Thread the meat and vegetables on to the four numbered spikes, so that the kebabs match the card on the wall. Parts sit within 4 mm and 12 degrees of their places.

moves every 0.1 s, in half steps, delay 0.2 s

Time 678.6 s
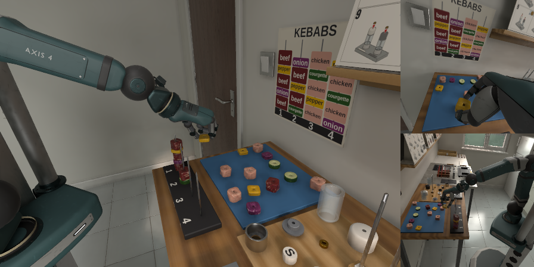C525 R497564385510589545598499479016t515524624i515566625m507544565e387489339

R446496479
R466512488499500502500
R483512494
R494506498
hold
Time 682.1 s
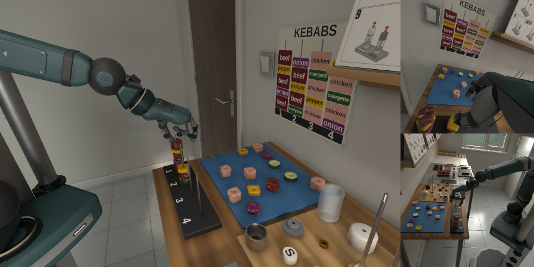C525 R485560379505593537599500486028t515517624i515577625m506544574e372489334

R606530476498510499500
R600542474499508497500
R600548476499506497500
R600554476498506499500
R595558477498506499500
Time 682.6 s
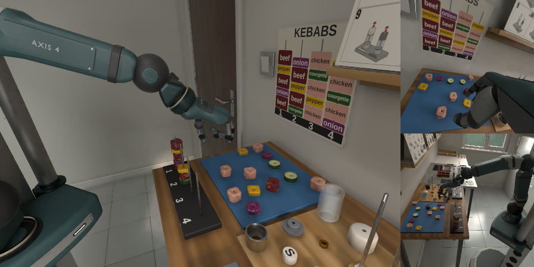C525 R510565374507594534598500479028t515517624i515577625m506544574e393490339

R593560476498506499500
R590562479499506497500
R581562480
R567560484499504497500
R547550487
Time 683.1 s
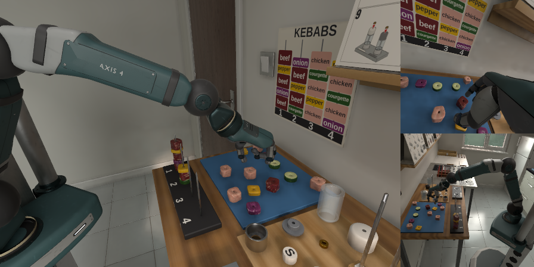C525 R534579369508594533597501474028t515517624i515577625m506544574e417498342

R529540491
R513522494
hold
hold
hold
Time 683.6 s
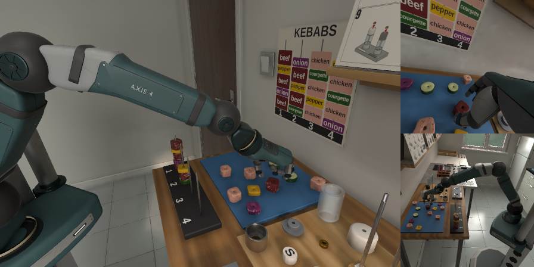C525 R543589367509594532596500473028t515517624i515577625m506544574e429506343

R499522497t500505500i500495500
R499542497500502500500
R499536497i500495500
Rt500504500i500495500
R498500499500500500500t500504500i500495500
R500500500t500504500i500495500
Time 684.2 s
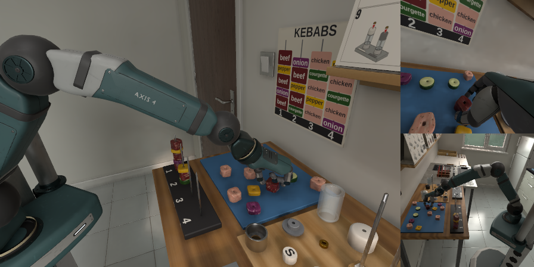C525 R543595366509594532596500472022t515521624i515572625m506544574e431507343

Rt501500500i500499500
Rt501504499i501496499m500500499
Rt501506499i501494499m500500497
Rt500506499
R498496499t500506499i500493499m500500497
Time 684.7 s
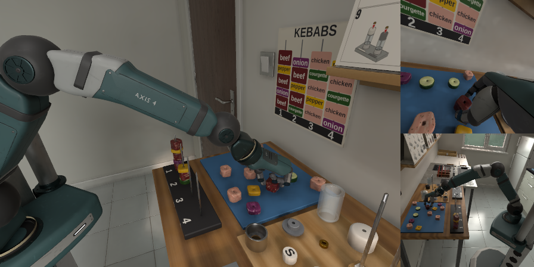C525 R543595366509594532596500472018t515523624i515569626m506544574e431507343

R487478502t500507499m500500497
R470458506500498500500m500500497
R445440512500496500500m500500497
R426434516500494500500
R415434519500494500500i501493498m500500497
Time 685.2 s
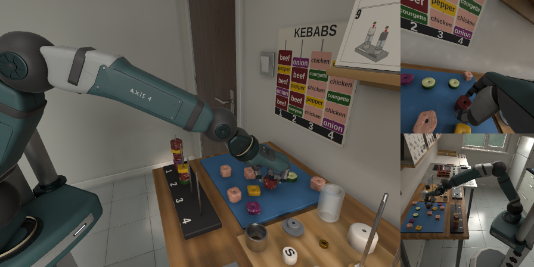C525 R540591367509594532596500473016t515524624i515568626m506544569e428505343

R410438521499494502500
R410438521499492502500
R410440521499492502500
R407444522499492502500
R407446524501492503500
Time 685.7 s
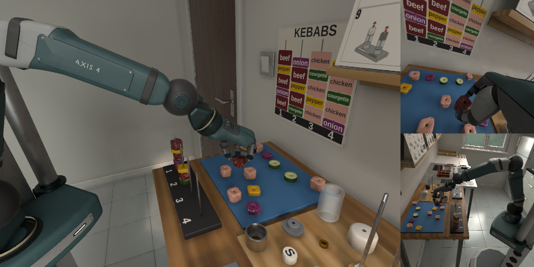C525 R519575371508594532598499478016t515524624i515567625m506544565e406493341

R404448525500490500500
R404452525500490500500
R409462523499490502500
R421476521499490502500
R441496517499492502500
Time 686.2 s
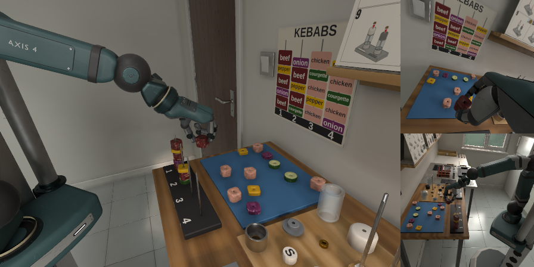C525 R495561376506594533599499486016t515524624i515567625m506544565e381489337

R464510513
R482512509499498502500
hold
hold
R500500500500500500500
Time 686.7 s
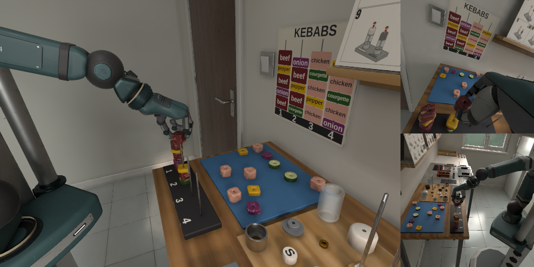C525 R482560379503594533600500491016t515524624i515567625m506544565e370490333

hold
R502502501
R503504499
R503512499
R501520498
R500534500
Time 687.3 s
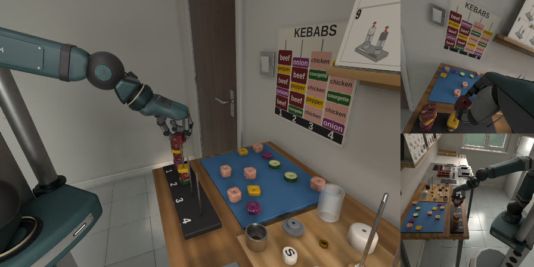C525 R482561379503594533600500491016t515524624i515567625m506544565e371489333

R500546500
R500560500
R500570500
R500564500
R501546498
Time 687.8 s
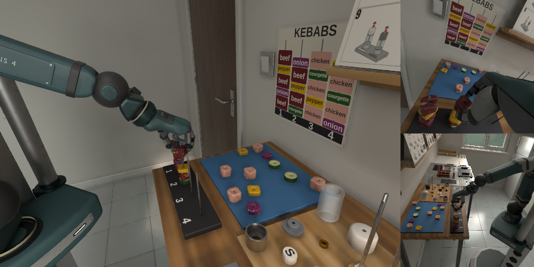C525 R482572379503594533600500491016t515524624i515567625m506544565e374489334

R499524497
hold
R500500500
hold
hold
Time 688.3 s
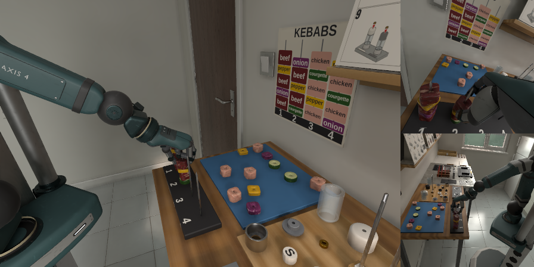C525 R482581379503594533600500491016t515524624i515567625m506544565e379489336

hold
R500500500t500503499i500497499
R500502500t500501500i500499500
Rt500498500i500502500
R500496500t500496500i500504500
R500482500t500493500i500508500m500500502
R500462500m500500505
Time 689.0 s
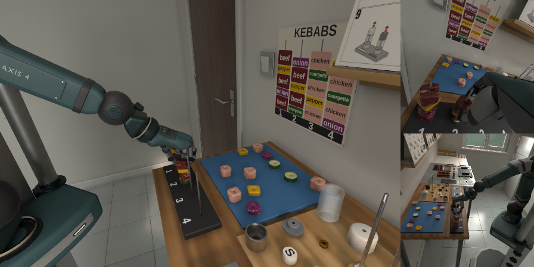C525 R482581379503594533600500491018t514523624i515569625m506544565e379489336

R499438497m500500506
R502420501t501499500i500501500m500500506
R521416507
R543424517
R570454529m500500501
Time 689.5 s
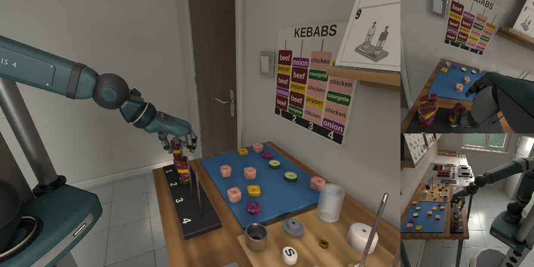C525 R482569379503594533600500491028t515517624i515576625m506543572e374489334

R587488537m500500501
R594516540500498500500
R595530538
R593538537
R591544537
